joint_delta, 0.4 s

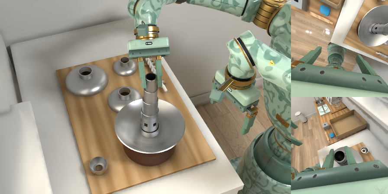R joints 111 46 -81 84 -83 76 -51, 605 -153 321, 30 69 -66, 92 -39 0, 32. L joints 130 14 -95 80 159 -120 107, 487 38 313, 0 0 -100, 0 -100 0, 110. Torso joints 281. Base. Camera 992 452 1045, -35 -58 -74, -86 51 0

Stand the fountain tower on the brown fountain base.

R474508500515499475503487 L500501500501500500500500
